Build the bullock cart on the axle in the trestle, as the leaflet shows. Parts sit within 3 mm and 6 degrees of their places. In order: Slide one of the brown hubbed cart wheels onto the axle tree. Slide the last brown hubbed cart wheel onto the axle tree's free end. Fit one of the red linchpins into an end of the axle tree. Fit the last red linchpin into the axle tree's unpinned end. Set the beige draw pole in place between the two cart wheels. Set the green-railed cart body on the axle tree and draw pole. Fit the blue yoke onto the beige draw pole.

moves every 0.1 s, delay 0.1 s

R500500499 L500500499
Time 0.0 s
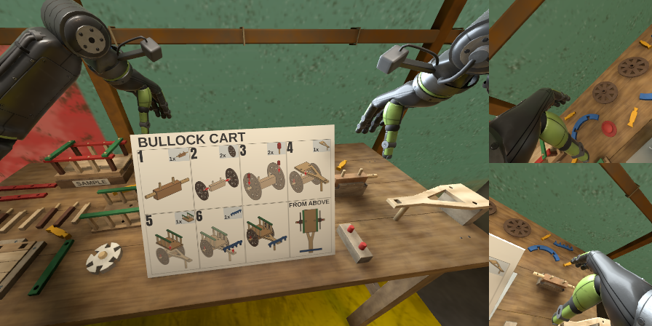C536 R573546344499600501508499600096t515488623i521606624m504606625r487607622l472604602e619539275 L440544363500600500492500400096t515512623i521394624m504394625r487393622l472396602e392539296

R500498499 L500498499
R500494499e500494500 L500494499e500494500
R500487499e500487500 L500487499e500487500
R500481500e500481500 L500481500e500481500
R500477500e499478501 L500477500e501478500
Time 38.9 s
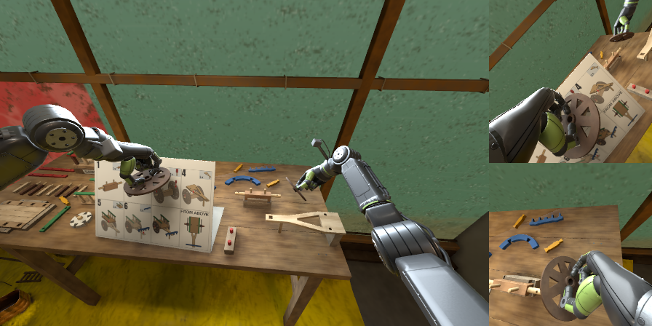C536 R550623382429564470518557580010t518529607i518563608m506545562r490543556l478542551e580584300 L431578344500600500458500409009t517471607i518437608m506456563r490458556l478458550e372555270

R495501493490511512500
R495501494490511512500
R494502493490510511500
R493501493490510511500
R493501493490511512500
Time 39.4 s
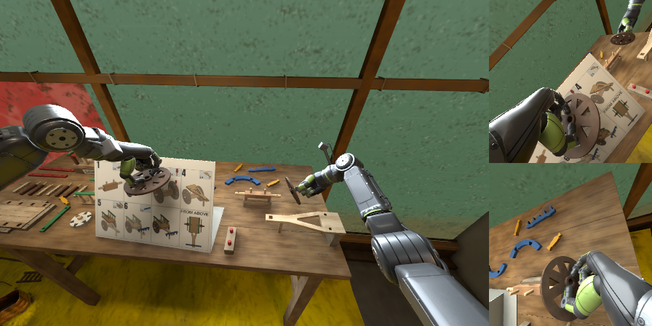C536 R546622379412542477518575564010t517530607i518564608m506545562r490543556l478542551e580589297 L431578344500600500458500409009t517471607i518437608m506456563r490458556l478458550e372555270

R494502492490511512500
R494502492490511512500
R493502493490511511500
R493502493491510511500
R494502493492509511500
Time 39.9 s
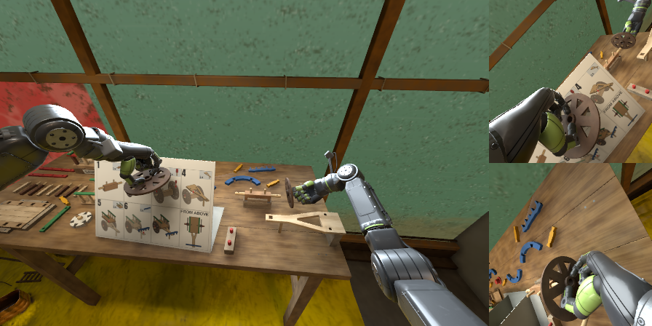C536 R542623376402518491512589545010t517530607i518564608m506545562r490543556l478542551e580597292 L431578344500600500458500409009t517471607i518437608m506456563r490458556l478458550e372555270

R495504493493508508500
R496505495495506505500
R497503497498503503500
hold
hold
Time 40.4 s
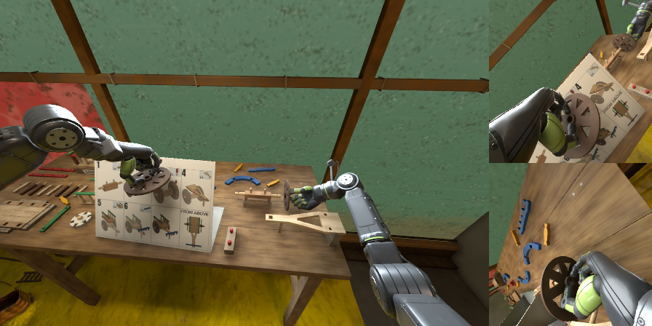C536 R540624374400507500506593535010t517530607i518564608m506545562r490543556l478542551e580603288 L431578344500600500458500409009t517471607i518437608m506456563r490458556l478458550e372555270

hold
hold
Lt501488493i502513494m500499500r500499500
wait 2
R500501499
R499503500500500501500
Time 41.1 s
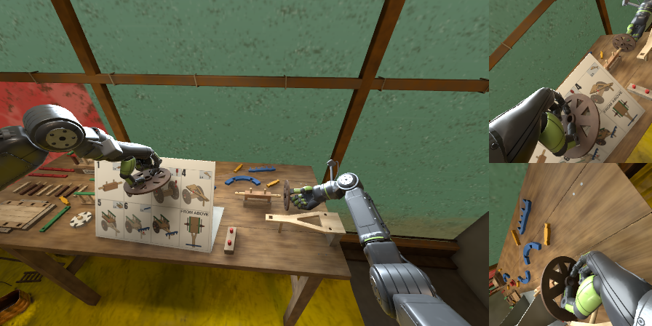C536 R540624374400507500506593536010t517530607i518564608m506545562r490543556l478542551e580603288 L431578344500600500458500409010t517470606i517436609m506455563r490457556l478458550e372555270

R497505500
R497505500500500501500
R497505500
R496503500500501501500
R495502500
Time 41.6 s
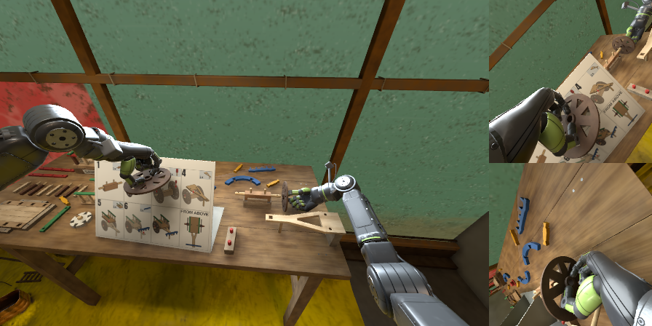C536 R538626375400505500505593535010t517530607i518564608m506545562r490543556l478542551e579603288 L431578344500600500458500409010t517470606i517436609m506455563r490457556l478458550e372555270

R495502500
R495501500
R495500500
R495500500
R495500500
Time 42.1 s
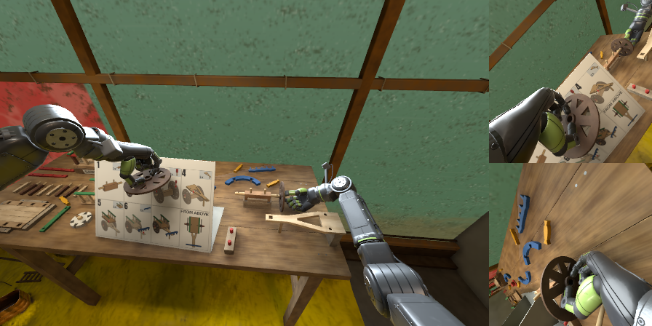C536 R535627375400505501505594535010t517530607i518564608m506545562r490543556l478542551e577604288 L431578344500600500458500409010t517470606i517436609m506455563r490457556l478458550e372555270

R495500500
R494500499
R494500499
R494500499
R495500500
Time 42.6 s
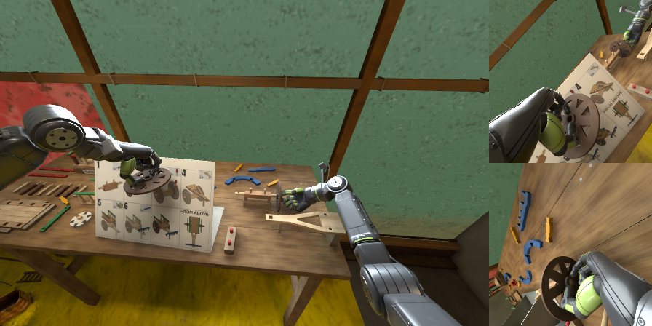C536 R532627375400505501505593535010t517530607i518564608m506545562r490543556l478542551e576605288 L431578344500600500458500409010t517470606i517436609m506455563r490457556l478458550e372555270

R495500500
R495500500e501499500
R495500499
R495500499
R494500499
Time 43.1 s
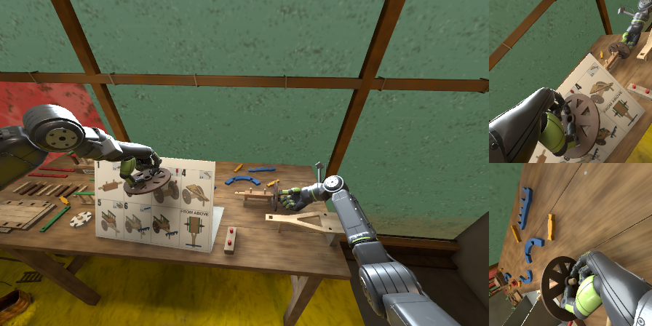C536 R529627376400505501505593535010t517530607i518564608m506545562r490543556l478542551e575605289 L431578344500600500458500409010t517470606i517436609m506455563r490457556l478458550e372555270

R495500500
R497500500
hold
R500500499
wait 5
R500500499t501509496i502491496
Rt500503499i500497499
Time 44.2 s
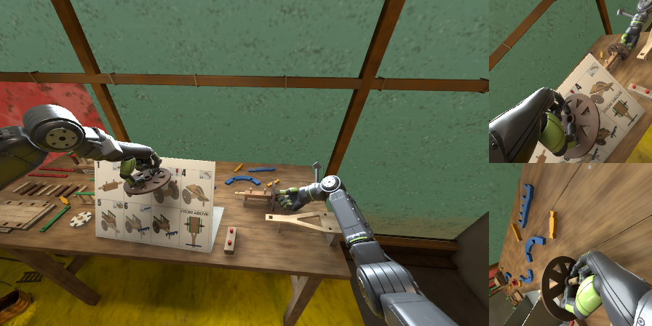C536 R527627376400505501505593535010t517530607i518564608m506545562r490543556l478542551e574605289 L431578344500600500458500409010t517470606i517436609m506455563r490457556l478458550e372555270

Rt500499500i500501500
Rt500496501i500504500
Rt499494501i499506500m500500501
Rt499491501i499509500m500499505r500499502l500499501
Rt500495500i499506500m500499504r500498506l501498505 Lt501489495i503514493
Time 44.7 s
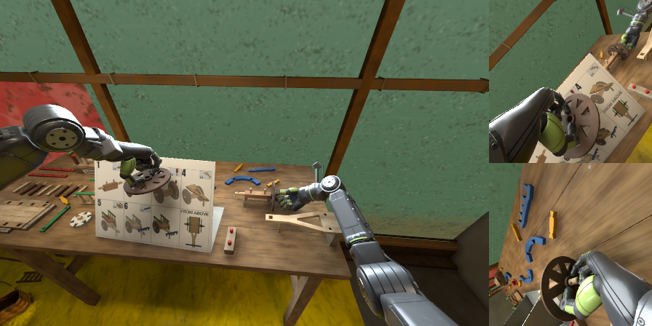C536 R527627376400505501505593535015t517526607i517567608m506545562r490543556l478542551e574605289 L431578344500600500458500409010t517470606i517436609m506455563r490457556l478458550e372555270

Rm500499509r500499505l500498504
Rt500500499m500500506r500497504l501498506
Ri500499500m500500506r500498504
Rm500501507l501499504
Rm500501508
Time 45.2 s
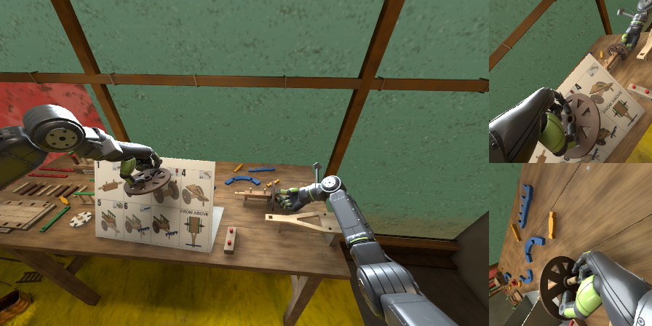C536 R527627376400505501505594535022t517521607i517573608m506543570r490539563l479539557e574605289 L431578344500600500458500409010t517470607i519437609m506455563r490457556l478458550e372555270

Rm500501508r500501501
Rm500501506r500501501
Rr500501501
Rm500500503
Rr500500501
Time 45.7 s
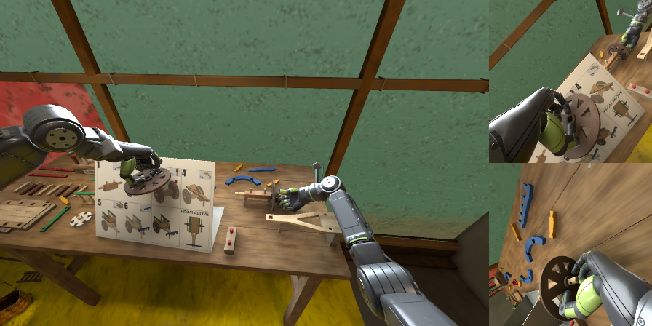C536 R527627376400505501505594535022t516521607i517572608m506544579r490540565l479539560e574605289 L431578344500600500458500409010t517470607i519437609m506455563r490457556l478458550e372555270

R501498500
R505495500
R510492500501499501500m500500499
R517491500
R520487498m500499497
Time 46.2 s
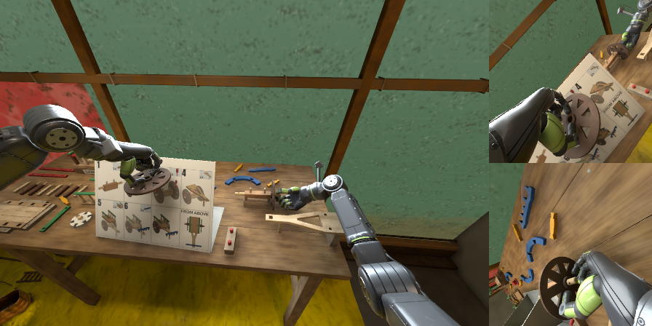C536 R529625376400504501504593536022t516521607i517572608m506544581r490540566l479539560e575604289 L431578344500600500458500409010t517470607i519437609m506455563r490457556l478458550e372555270

R517477497m500499494
R513468498
R507469499m500500497
R502477499
R500488499
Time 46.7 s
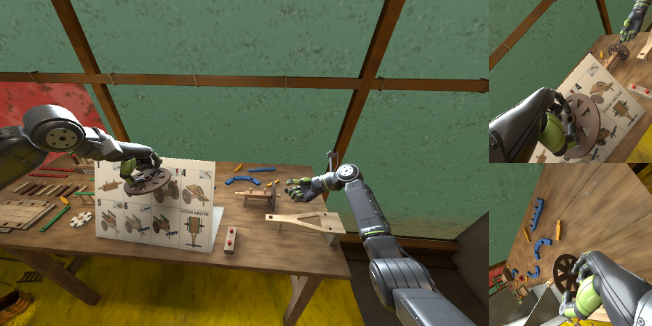C536 R537613375400504500504593536022t516521607i517572608m506543574r490540566l479539560e580601290 L431578344500600500458500409010t517470607i519437609m506455563r490457556l478458550e372555270

R500496499500500500500
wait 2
Ri500501500
Rt501498505i500505507m500500506
Rt502488514i501517515m499507526
Rt500476517i503526515m499532545
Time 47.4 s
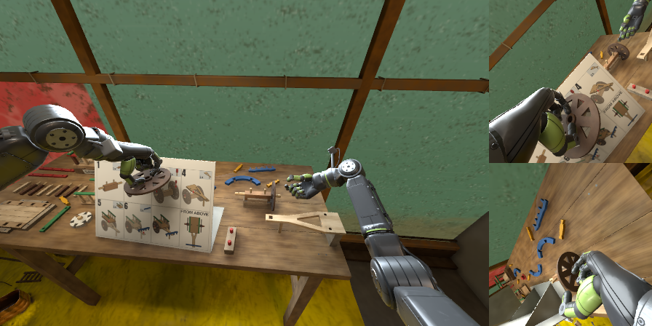C536 R536610375400504500504593536023t517520608i516574610m506543576r490540566l479539560e580600290 L431578344500600500458500409010t517470607i519437609m506455563r490457556l478458550e372555270

Rt500472511i506523509m500556542
Rt498480503i504512502m501550523
Rt498491499i504506500m501533505
Rt498496499m501514499
hold
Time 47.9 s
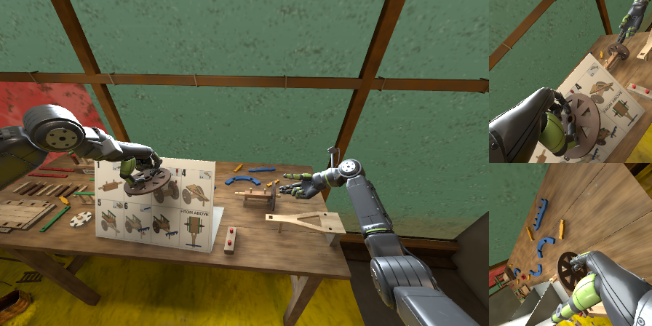C536 R536610375400504500504593536096t516489624i522604625m506600626r490540566l479539560e580600290 L431578344500600500458500409010t517470607i519437609m506455563r490457556l478458550e372555270

R501499498501499500500t499509501i501491501m500491500 L503498498499500499500
R500496496505498499500t500511501i500488500m500488500 L513494496497498497500
R500493494510496499500t500514501i500489500m500488500 L525492494494496495500
R500491492513494499500t500511500i500490499m500488500 L538496492492495492500
R500490490515493498500t500511500i500488500m500488500 L546502491491494490500
